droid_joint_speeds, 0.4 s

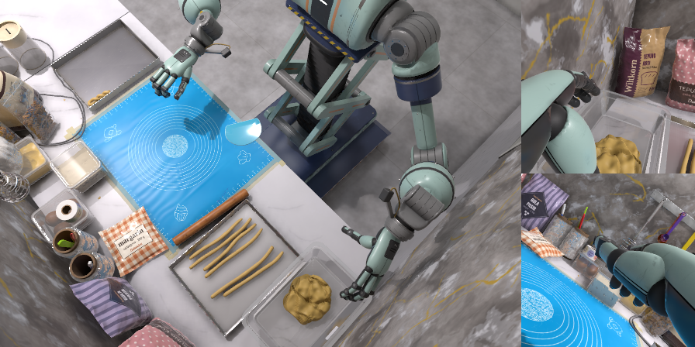R joints 30 57 -51 138 -5 -65 67, 512 -189 97, 56 6 -83, 82 12 56, 0, tips 64 95 80, 23 80 105, 5 84 111, -14 78 106. L joints 8 40 32 117 47 -78 47, 520 482 176, 51 -43 -74, -75 -65 -14, 96, tips 15 29 113, 21 -122 113, 4 -123 115, -13 -123 111. Torso joints 291. Camera 730 434 1063, -23 -25 -94, -73 68 0

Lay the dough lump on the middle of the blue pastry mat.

[-0.04, 0.63, 0.32, -0.16, 0.42, 0.60, 0.16, 1.00, 0.000, 0.000, 0.000, 0.000, 0.000, 0.000, 0.000, 0.000, 0.000, 0.000, 0.000, 0.000, 0.25, 0.13, -0.41, -0.30, -0.07, 0.07, -0.16, 0.00, 0.000, 0.000, 0.000, 0.000, 0.000, 0.000, 0.000, 0.000, 0.000, 0.000, 0.000, 0.000, 0.001]
